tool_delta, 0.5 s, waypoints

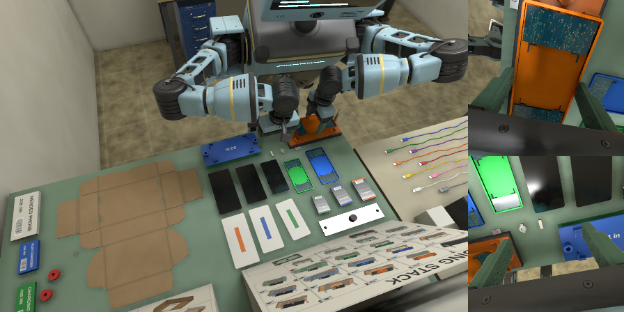R 132 730 508, 0 100 0, -96 0 -29, 88. L 303 805 646, 0 100 0, 30 0 -95, 78. Base. Camera 867, 0 85 52, 100 0 0

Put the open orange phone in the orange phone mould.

R500500500 L500500513500500500494 B500500500
